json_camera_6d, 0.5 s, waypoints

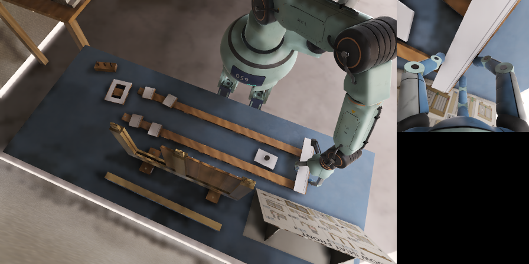R 446 165 997, -3 39 92, 94 33 -11, 55, tips 0 -45 149, 26 15 146, -26 15 147. Base. Camera 1026, 3 -38 -92
{"arm": {"position": [0.446, 0.165, 0.997], "rotation": [0.347, -0.859, 0.376, 0.937, 0.329, -0.112], "gripper": 0.055, "thumb": [0.000, -0.045, 0.149], "index": [0.026, 0.015, 0.146], "middle": [-0.026, 0.015, 0.147]}, "base": [0.000, 0.000, 0.000]}

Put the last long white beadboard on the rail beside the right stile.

{"arm": {"position": [0.446, 0.164, 0.994], "rotation": [0.348, -0.860, 0.374, 0.937, 0.330, -0.112], "gripper": 0.040, "thumb": [0.000, -0.037, 0.148], "index": [0.026, 0.009, 0.145], "middle": [-0.026, 0.008, 0.146]}, "base": [-0.019, -0.002, 0.001]}
